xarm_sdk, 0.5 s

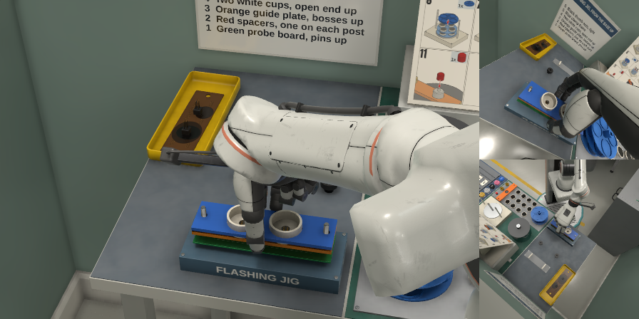R 512 -170 80, 1 0 -100, 58 -82 0, 65, tips 21 23 176, 34 109 178, 9 109 178, -14 58 88, -31 56 80. Base. Camera -105 412 892, 58 -51 -63, -68 -74 -3
arm.set_servo_cartesian([511.7, -170.1, 80.1, 179.9, -0.6, 35.1])
arm.set_gripper_position(404)
arm.move_thumb(21.4, 22.7, 176.2)
arm.move_index(33.7, 108.7, 178.4)
arm.move_middle(9.2, 108.8, 177.9)
arm.move_ring(-14.2, 57.6, 88.3)
arm.move_little(-30.9, 56.1, 79.8)
base.move(0.0, 0.0, 0.0)

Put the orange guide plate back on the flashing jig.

arm.set_servo_cartesian([513.0, -172.2, 79.6, 180.0, -0.7, 35.1])
arm.set_gripper_position(425)
arm.move_thumb(21.4, 21.7, 176.2)
arm.move_index(33.7, 110.7, 178.4)
arm.move_middle(9.2, 110.8, 177.9)
arm.move_ring(-14.1, 57.3, 93.8)
arm.move_little(-30.6, 56.1, 83.6)
base.move(0.2, 0.0, 0.0)
